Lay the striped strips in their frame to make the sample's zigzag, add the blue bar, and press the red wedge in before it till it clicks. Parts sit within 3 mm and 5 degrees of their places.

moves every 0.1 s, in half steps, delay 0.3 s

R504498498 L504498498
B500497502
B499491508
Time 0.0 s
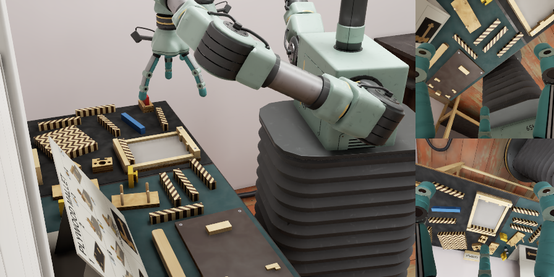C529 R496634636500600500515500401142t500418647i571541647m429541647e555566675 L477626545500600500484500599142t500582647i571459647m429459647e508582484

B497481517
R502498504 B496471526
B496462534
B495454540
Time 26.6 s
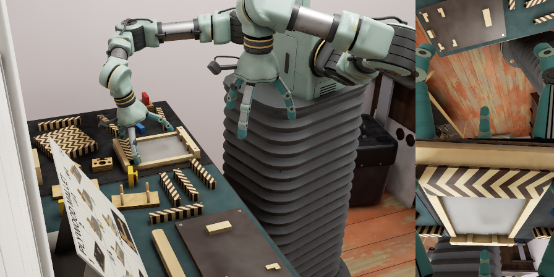C529 R451695599528595511509486599142t500403637i583549637m421546640e437630663 L525626504500600500439500579142t500582647i571459647m429459647e593586499

hold
R499472504t500499499i502501498m498501498
R494448511
R478440539500496500500
R459450574500492500500
R441468604500488500500
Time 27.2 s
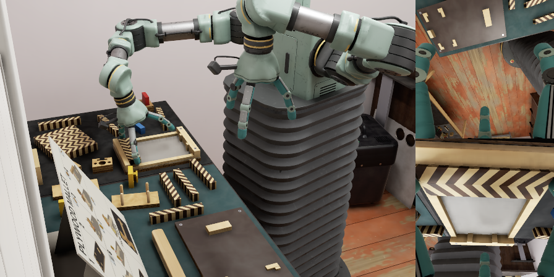C529 R451695599528595511509486599142t500404638i583548638m417548638e437629663 L525626504500600500439500579142t500582647i571459647m429459647e593586499

R429482619500486500500
R426492627503486500500
R423496627502484501500
R425498629503486500500
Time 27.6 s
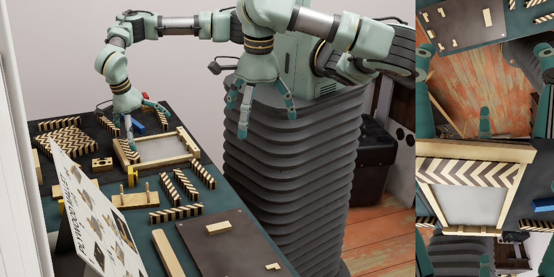C529 R446687607527595512506486599142t500403637i584549636m416549637e437623670 L525626504500600500439500579142t500582647i571459647m429459647e593586499

R425496629500486500500
R427498625500486500500
R430502618500486500500
R447518596502488501500
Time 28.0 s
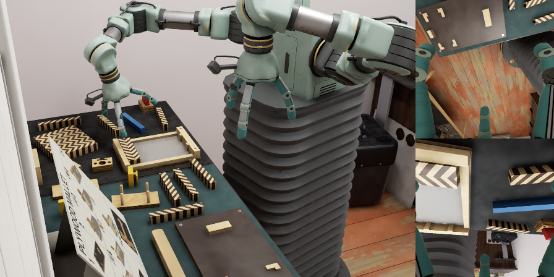C529 R434686626526595514498486599142t500403637i584549636m416549637e439620685 L525626504500600500439500579142t500582647i571459647m429459647e593586499

R466530567
R484528538502494501500
R494518518
hold
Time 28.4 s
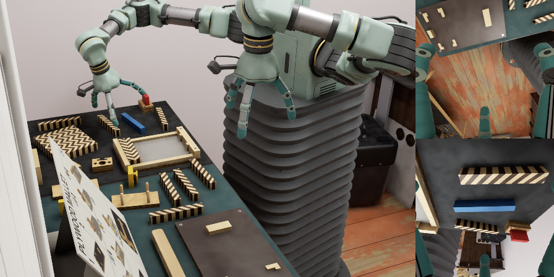C529 R424687645526595516491486599142t500403637i584549636m416549637e442618697 L525626504500600500439500579142t500582647i571459647m429459647e593586499

hold
hold
hold
hold
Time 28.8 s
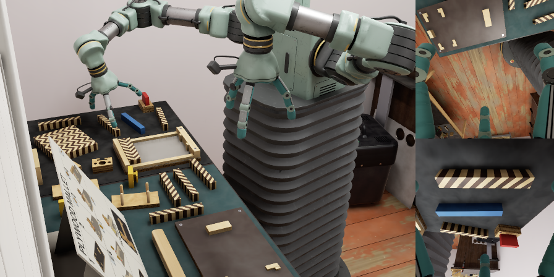C529 R421691649525595517489485598142t500403637i584549636m416549637e442620699 L525626504500600500439500579142t500582647i571459647m429459647e593586499

hold
R503496500
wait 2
R508512503
R512528507t500503503i497498503m503498503
R516542509t500511508i490494508m510494508
R516542509t500512508i490494508m510494508
R511530506t500512506i489494507m511494507
Ri494497503m511494504
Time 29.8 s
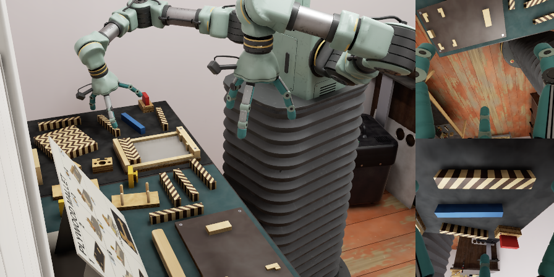C529 R422692650525595517489485598142t500404637i584549637m416548637e442621699 L525626504500600500439500579142t500582647i571459647m429459647e593586499

Rt500499499i496496502m502499501
Rt500502500i492492504m504498501
Rt500506502i487489506m507496503
Rt500509503m509495503
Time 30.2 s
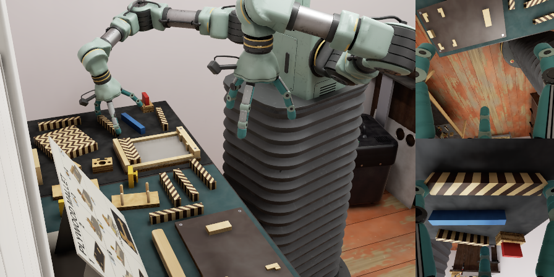C529 R423697650525595517489485598142t500414644i576546643m429541646e443623700 L525626504500600500439500579142t500582647i571459647m429459647e593586499

R503500502t500513505i486488507m510494504
Rt500512505
Ri487487507
Ri488486507
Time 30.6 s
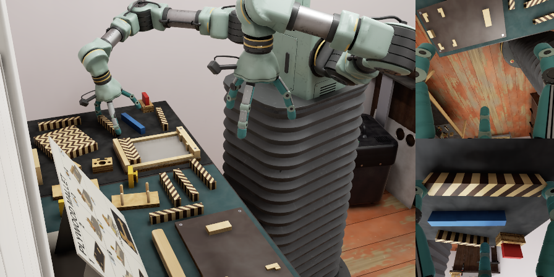C529 R423698650524595517489485598142t500412643i574545643m436537648e443623700 L525626504500600500439500579142t500582647i571459647m429459647e593586499

R505498504
R505478504
R506452499
R515424484500504497500t499511504i489485506
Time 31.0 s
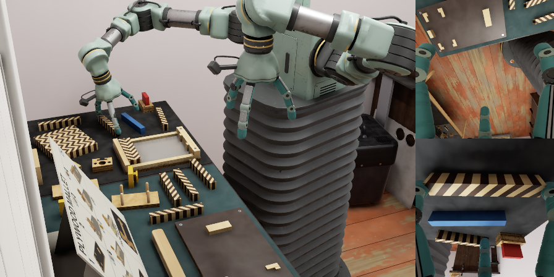C529 R423698650524596517489486598142t500413644i574546644m442533651e443623700 L525626504500600500439500579142t500582647i571459647m429459647e593586499

R529406462500508497500
R549414432500512497500
R568434408500514497500t499512504i490484505
R580460392500514497500
